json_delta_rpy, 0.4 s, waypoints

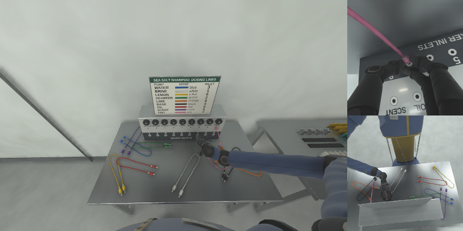R 709 -232 941, 78 -2 -63, 22 94 25, 0, tips 0 -12 177, 15 18 179, -15 1 174. Base. Camera 138 -9 1748, 73 -1 -68, -1 -100 0

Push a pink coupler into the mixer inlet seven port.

{"arm": {"position": {"x": 8.8, "y": 1.5, "z": -0.3}, "rotation": {"roll": 0.0, "pitch": 0.1, "yaw": -0.3}, "thumb": {"thumb_x": 0.0, "thumb_y": 8.6, "thumb_z": -3.7}, "index": {"index_x": 0.0, "index_y": -15.9, "index_z": -5.9}, "middle": {"middle_x": 0.0, "middle_y": -0.5, "middle_z": -0.4}}}
